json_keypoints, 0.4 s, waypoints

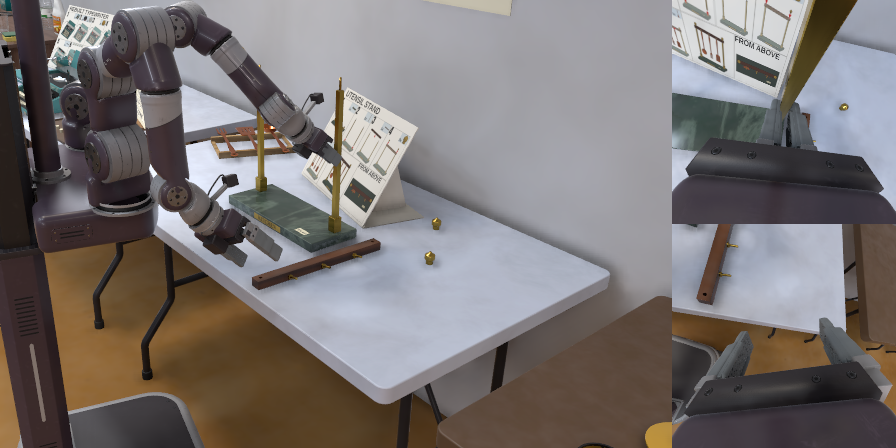R 279 -374 935, 71 -2 -71, 42 -79 44, 94. L 585 -55 989, 72 20 -67, 26 -97 0, 13. Base. Camera -148 -1621 1622, 39 82 -42, 91 -42 3
{"right": {"points": [194.2, -371.5, 1020.0, 255.1, -328.4, 910.1, 302.9, -419.0, 960.1]}, "left": {"points": [499.1, -78.3, 1069.1, 589.5, -70.8, 988.9, 581.0, -38.8, 989.1]}, "base": [0.0, 0.0, 0.000]}

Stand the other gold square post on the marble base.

{"right": {"points": [193.8, -371.0, 1020.2, 254.6, -328.4, 910.0, 302.4, -418.9, 960.4]}, "left": {"points": [497.7, -77.6, 1062.3, 587.1, -65.2, 982.6, 582.1, -45.7, 982.6]}, "base": [0.3, -0.8, 0.000]}
